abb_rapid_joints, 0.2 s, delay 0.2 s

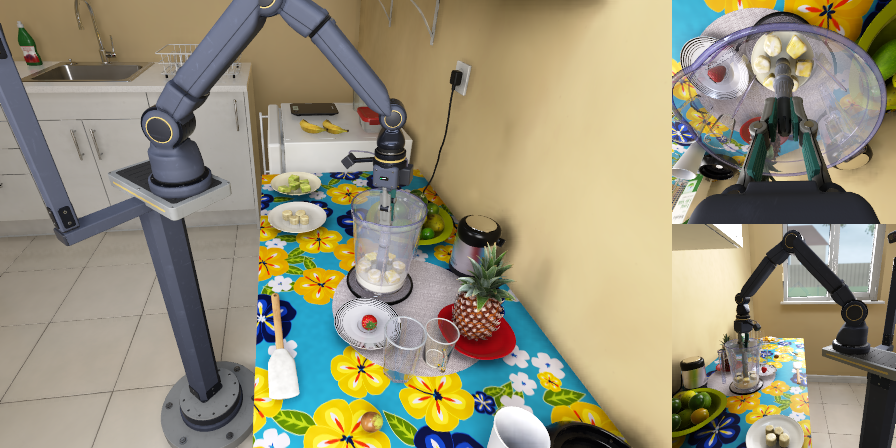R joints -31 38 1 98 -2 41 20, 502 242 196, 5 3 -100, -23 97 1, 15. Camera 829 -411 640, -49 68 -55, 80 60 3
MoveAbsJ [-30.9,38.0,1.2,97.9,-1.7,40.7,19.8], vmax, fine, tool0;
g_MoveTo 14.5;

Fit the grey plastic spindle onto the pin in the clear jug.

MoveAbsJ [-30.9,39.2,1.3,97.8,-1.7,40.0,19.7], vmax, fine, tool0;
g_MoveTo 32.7;
